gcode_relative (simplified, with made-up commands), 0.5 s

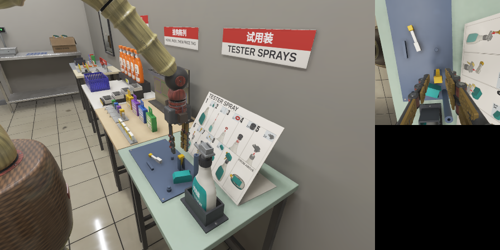R 618 -100 105, 0 0 -100, 100 -1 0, 38. Camera 297 -689 548, 47 76 -46, 85 -53 0

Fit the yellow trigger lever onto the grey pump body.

G91 G1 X1.4 Y-1.0 Z-1.2
